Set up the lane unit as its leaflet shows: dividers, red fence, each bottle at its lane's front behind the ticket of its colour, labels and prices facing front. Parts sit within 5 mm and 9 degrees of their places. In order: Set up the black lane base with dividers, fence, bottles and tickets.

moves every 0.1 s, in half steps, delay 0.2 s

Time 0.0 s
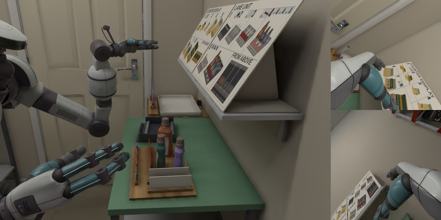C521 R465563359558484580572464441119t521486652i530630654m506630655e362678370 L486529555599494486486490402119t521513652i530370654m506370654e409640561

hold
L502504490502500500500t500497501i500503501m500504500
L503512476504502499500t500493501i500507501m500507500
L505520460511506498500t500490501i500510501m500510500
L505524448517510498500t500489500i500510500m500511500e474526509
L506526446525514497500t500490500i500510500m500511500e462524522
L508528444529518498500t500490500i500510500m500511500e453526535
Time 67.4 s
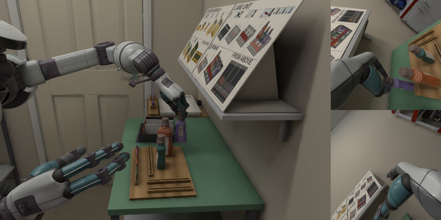C521 R465563359558484580572464441119t521486652i530630654m506630655e361678370 L518590481541588522443506582011t522464653i524421655m509444579e421545585

L474486533500540502500
L473486529499540504500
L473488529499540504500
L473488529500540502500
L473488529500540502500
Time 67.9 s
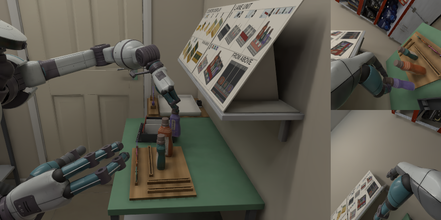C521 R465563359558484580572464441119t521486652i530630654m506630655e362678370 L511586488546589506475506597011t522464653i524421655m509444579e413549597

L472488527500540502500
L472488527502540502500e489524514
L472490527502540502500e492520510
L472490527501540504500e497520505
L472492527501540504500e502522500
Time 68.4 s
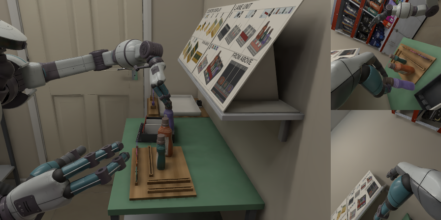C521 R465563359558484580572464441119t521486652i530630654m506630655e362678370 L504583495546588490510506599011t522464653i524421655m509444579e408557603

L474488527502540502500e505518497
L474490527502540502500e508514493
L472492527501540504500e505510495
L472492525501540504500e510508490
L472494527502540502500e513508488
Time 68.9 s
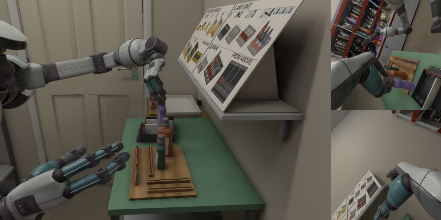C521 R465563359558484580572464441119t521486652i530630654m506630655e362678370 L497580501539588475543506590011t522464653i524421655m509444579e408562604

L472494527502540502500e510504490
L468502526502536502500e508504493
L468510526502532502500e502508498
L473516521502524502500e497510503
L485522513502514502500
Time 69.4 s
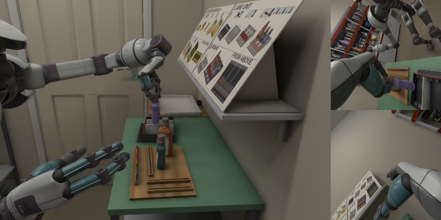C521 R465563359558484580572464441119t521486652i530630654m506630655e361677370 L489580507529589464570506571011t522464653i524421655m509444579e409564603

L493520505502506502500
L498514502
L498506502502502502500
hold
hold
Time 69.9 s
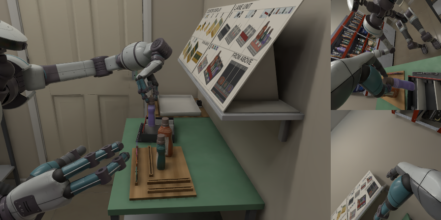C521 R465563359558484580572464441119t521486652i530630654m506630655e362678369 L486584510525589462576506564011t522464653i524421655m509444579e408567604

hold
L498504498498498502500
L497512497496496501500
L498524500
L498532502
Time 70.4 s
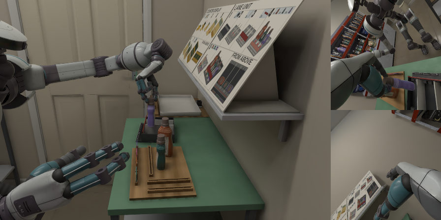C521 R465563359558484580572464441119t521486652i530630654m506630655e362678370 L485585510524589461576508565011t522464653i524421655m509444579e408567603

L498542500e493520505
L500548500e493520505
L498548502e492516507
L498544502t503484496i501515496
L498530500
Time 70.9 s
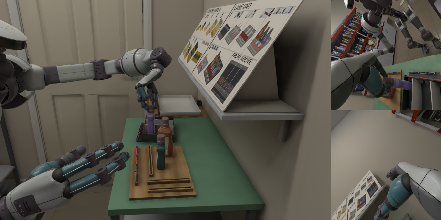C521 R465563359558484580572464441119t521486652i530630654m506630655e361677370 L485595510524589461575508565011t522464653i524421655m509444579e407572605

L498520500
L498512500
L500508500
hold
hold
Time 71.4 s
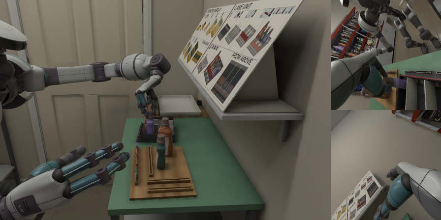C521 R465563359558484580572464441119t521486652i530630654m506630655e362678370 L484601510524589461575508565011t523464653i523421655m509444579e406575606

hold
L500498500
L500494500
L502496500502504498500
L502500502502506498500
L502504500502504498500
L502504500
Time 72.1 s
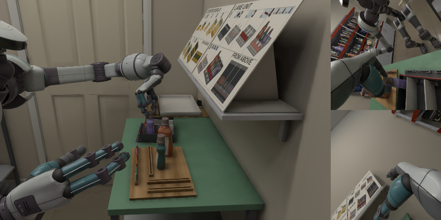C521 R465563359558484580572464441119t521486652i530630654m506630655e362678370 L485601510524589461577507564011t523464653i523421655m509444579e406575605

L500502500
hold
Lt500484496
L500502500
Lt501488497i502512496
Lt501496499i501504499
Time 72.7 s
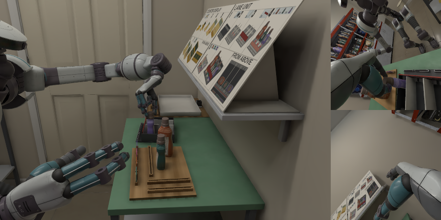C521 R465563359558484580572464441119t521486652i530630654m506630655e362678370 L485602510524589461577507563011t523464653i523421655m509444579e406575605

L500500500t501500500i500499500
Lt501501500
Li500499500
Lt501501500
Lt500503500i499497500
Lt500507500i499492500m500501504
Lt499507500m500502508
Lt499504500m500502509
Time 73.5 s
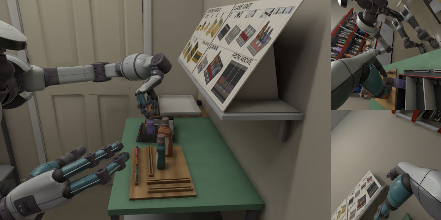C521 R465563359558484580572464441119t521486652i530630654m506630655e362678370 L485602510524589461577507563017t523468653i523417655m509444579e406575605

Lt499500500i500499500m500500509
L500492500t499501500i500499500
L500478500m500500503e502484498
L501462494m500500502e507474495
L504450480i500499500
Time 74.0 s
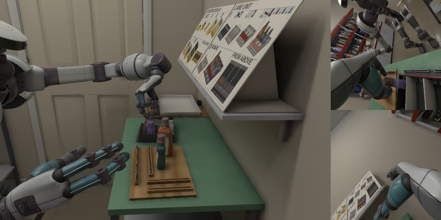C521 R465563359558484580572464441119t521486652i530630654m506630655e362678370 L485601510524589461577507563025t522473653i522411655m509445591e406575605

L507448457502498502500
L515452430502494502500
L520466408502492502500e545474453
L520474400502492502500e549472445
L521478396502492500500e547476443
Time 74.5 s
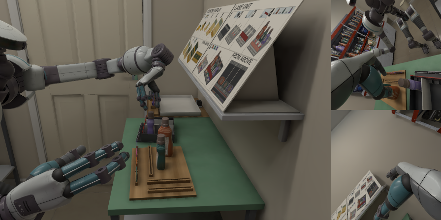C521 R465563359558484580572464441119t521486652i530630654m506630655e362678370 L487589500524590463576507565026t522474653i522410655m509446593e412569600

L521480394502490500500e548480439
L521486394502490500500e547482437
L521492394502490502500e546484432
L521500396502490502500e539486435
L522510400500490500500e537492436
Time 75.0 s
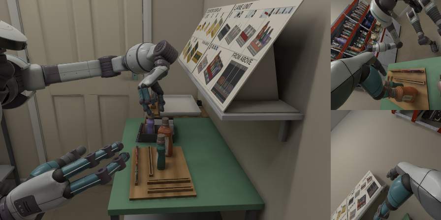C521 R465563359558484580572464441119t521486652i530630654m506630655e362678370 L492584473525591467570507571026t522474653i522410655m509446593e424563584

L519520414500492500500e531500443
L517532434500494500500e524510454
L512536455e514514472
L507534479
L503524495
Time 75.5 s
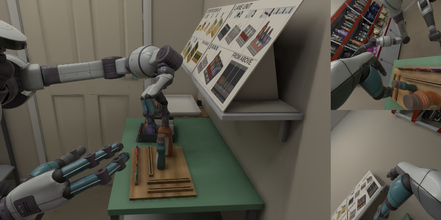C521 R465563359558484580572464441119t521486652i530630654m506630655e362678370 L497589451525592470565507576026t522474653i522410655m509446593e433561568

L500512500
L500506500
hold
hold
hold
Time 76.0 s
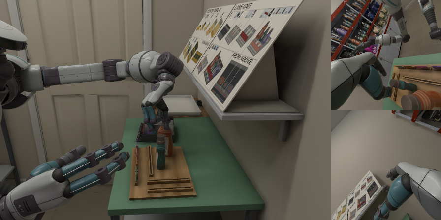C521 R465563359558484580572464441119t521486652i530630654m506630655e362678370 L497593450526592470565507576026t522474653i522410655m509446593e434564567

L500510502
L499522504
L499532504
L502532502
L500528500e500508502
L500520500
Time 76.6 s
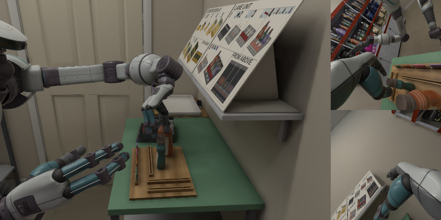C521 R465563359558484580572464441119t521486652i530630654m506630655e362678370 L497598450526592470565507576026t522474653i522410655m509446593e434566567

hold
hold
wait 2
Lt500496500i500505500
Lt500495500i501506500
Lt500495500i501507500
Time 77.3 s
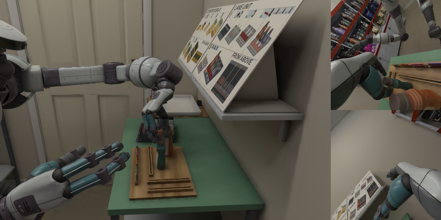C521 R465563359558484580572464441119t521486652i530630654m506630655e362678370 L497601450526592470565507576026t522474653i522410655m509446593e434568568

Lt500496500i501506500
Lt499496500i500506500
Lt499496500i500506500
Lt500496500i501506500
Lt500498499i500504499
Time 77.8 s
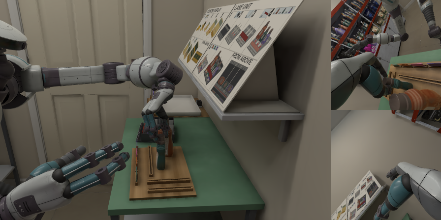C521 R465563359558484580572464441119t521486652i530630654m506630655e362678370 L497601450526592470565507576015t522467653i523419655m509446593e434568568

L500502500t501492498i501509497m500500497
Lt501485496i502515495m500501496
L500494500t502483496i503515495
L500480502t502483496i502516496m500500496
L494466507500494500500m500500496
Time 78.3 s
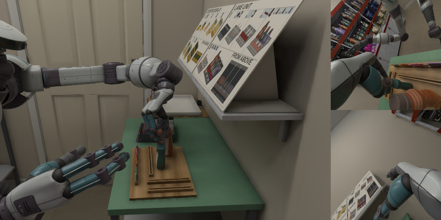C521 R465563359558484580572464441119t521486652i530630654m506630655e362678370 L497601450526592470565507576011t521466653i523423655m509446590e434568568

L484458517500486500500i502516495m500500496
L476460527500476500500m500500496e472468551
L473468531500470500500e464466562
L471476530500464500500m500500496e462466561
L473482529500462500500e460470559
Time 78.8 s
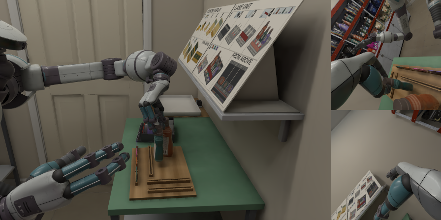C521 R465563359558484580572464441119t521486652i530630654m506630655e362678370 L494593454529592474555506583011t521466653i523423655m509446584e431564573

L474482527498462500500i502515495m500499497e459466557
L476484527498462500500e457464554
L475484529498462500500e459460546
L477482530500462500500e458454544
L479484530500462500500e459450538
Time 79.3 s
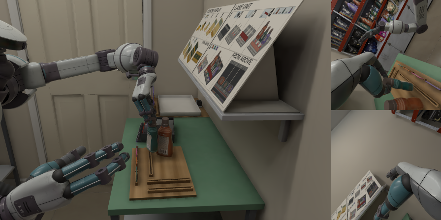C521 R465563359558484580572464441119t521486652i530630654m506630655e362678370 L488589462536592485524506597011t521466653i523423655m509445580e421554588

L481486531500460500500e460452534
L485484531498460500500e461454530
L488482534498462500500e464458525
L494484536500462500500e469460518
L501486535500460500500e475464513
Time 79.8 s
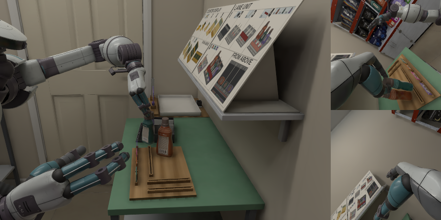C521 R465563359558484580572464441119t521486652i530630654m506630655e362677370 L484585471540592498490507599011t521466653i523423655m509445579e411542597

L507486532500460500500e480464506
L511486533500460500500
L513486534500462500500
L515488534500462500500
L519488533500460500500
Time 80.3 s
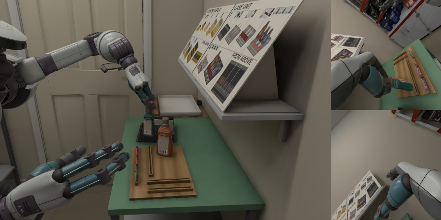C521 R465563359558484580572464441119t521486652i530630654m506630655e361678370 L485581480537592511456507590011t521466653i523423655m509445579e405534600

L522488531502460500500t503483495m500499499e501472488
L517490524502468498500
L510494512502484498500
hold
hold
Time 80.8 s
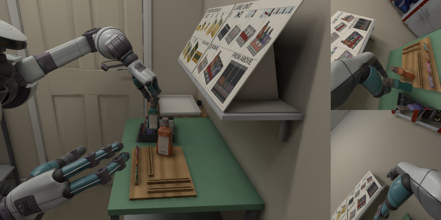C521 R465563359558484580572464441119t521486652i530630654m506630655e362677370 L489579488532592522431507572012t521465653i523423655m509444579e404528599

hold
L508496512500484500500
L517492524500468500500
L524490532500460500500e508480481
L524492532500460500500e509478479
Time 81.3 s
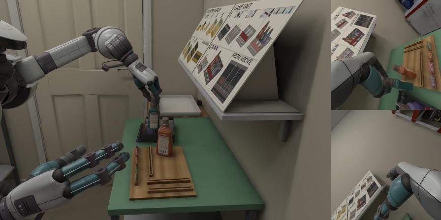C521 R465563359558484580572464441119t521486652i530630654m506630655e361678370 L490578490530592525426507566012t522465653i523423655m509444579e404528598

L522492531500460498500e509478479
L521490533502460498500
L521490535502460500500e520506482
L519492535502460500500e524516483
L517496536500460500500e518506483
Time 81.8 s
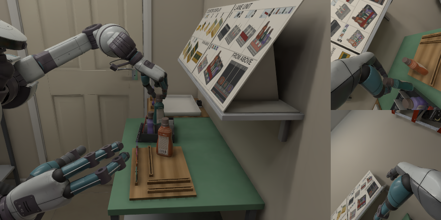C521 R465563359558484580572464441119t521486652i530630654m506630655e362678370 L496576499520592534407507537012t521465653i523423655m509444579e407523593

L514494538502460498500
L510492539502460498500
L506496538502460500500
L504498540502462500500
L499500541502462500500e505486485
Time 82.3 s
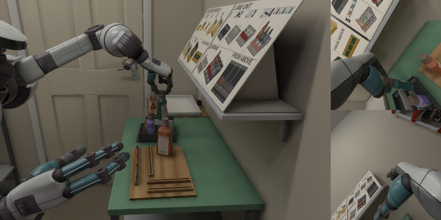C521 R465563359558484580572464441119t521486652i530630654m506630655e362678370 L499575509508592538400507503012t522465653i523423655m509444579e411524589

L493500539500460500500e505488487
L488502538500460500500e505490487
L481506533502460500500e503484486
L475508529502460500500e501480486
L473510523502462500500e503484486
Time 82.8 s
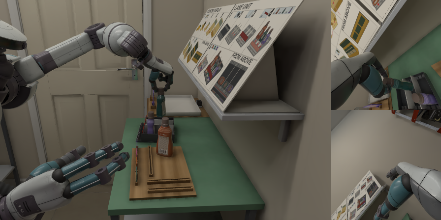C521 R465563359558484580572464441119t521486652i530630654m506630655e362678370 L497575519494592538405507468012t522465653i523423655m509444579e412522587

L469516520502462502500e506496489
L468526514502466502500
L469532510502472502500
L478532505500484502500
L489528502500492500500
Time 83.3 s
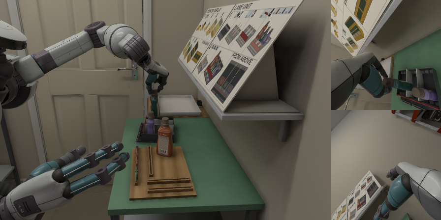C521 R465563359558484580572464441119t521486652i530630654m506630655e362678370 L489579524482592535420507440012t522465653i523423655m509444579e413520584

L496518501500496500500
L498510500
L498504500
hold
hold
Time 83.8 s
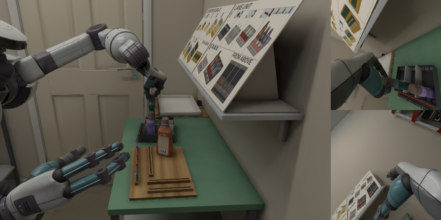C521 R465563359558484580572464441119t521486652i530630654m506630655e362678370 L487585524480592533424507435012t522465653i523423655m509444579e414523584

hold
L502502500500496502500e500488492
L502508500e501482486
L500518498500496502500e499478485
L498528498e502490490
L498542502e507508495
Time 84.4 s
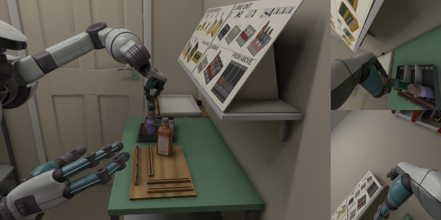C521 R465563359558484580572464441119t521486652i530630654m506630655e362678370 L487586524478592533425506434012t522465653i523423655m509444579e414521583

L498550502
L498550502
L498540500
L498530500
L498522500
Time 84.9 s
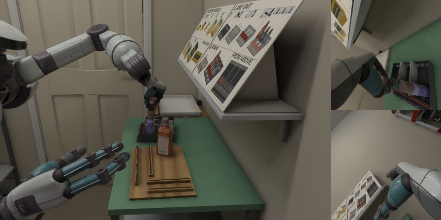C521 R465563359558484580572464441119t521486652i530630654m506630655e362678370 L486597524478592533426506433012t522465653i523423655m509444579e416523582

L500512500
L500508500
hold
hold
hold
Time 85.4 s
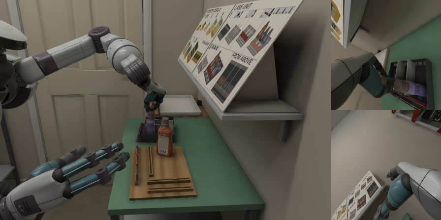C521 R465563359558484580572464441119t521486652i530630654m506630655e362678370 L486601524478592533426506433012t521465653i523423655m509444579e417526583

Lt501492498i501508498
Lt501500500i500501500
Lt500501500i500499500
hold
L500500502t500500499i500499500
Lt500501500i500499500
Lt500505500i499495500m500500501
Lt500508500i499490499m500501506
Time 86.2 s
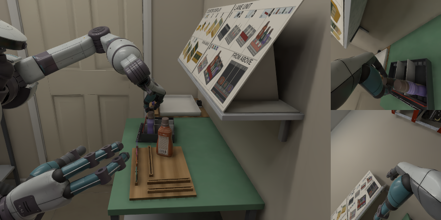C521 R465563359558484580572464441119t521486652i530630654m506630655e362678370 L486601524478592533426506434015t521468653i523421655m509444579e417527583

Lt500505500i499492499m500500507
Lt500501500m500500507
L500498500t500500501i500498500m499500507
L500486500m499501506e497486495
L500468498t500501500m500501505
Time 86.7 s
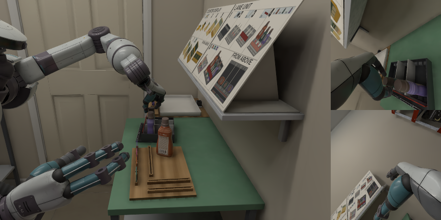C521 R465563359558484580572464441119t521486652i530630654m506630655e362678370 L486601524478592533426506433026t521474653i522412654m509444585e417527583

L501452488496506499500m500500502
L504446474492514500500m500500502
L506452464485522501500i499499500
L507466459482528500500e484494517
L505478458480532500500e480500526
